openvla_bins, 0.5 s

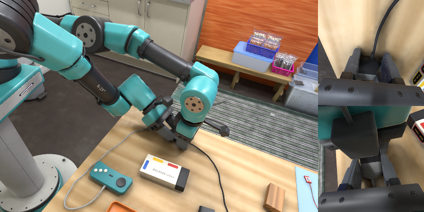R 47 85 671, 67 74 6, -53 54 -66, 40. L 87 110 660, -9 72 68, -51 55 -66, 41. Camera 1335, 8 -73 -67

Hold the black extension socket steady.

123 126 130 128 128 128 73 128 128 128 128 128 128 74
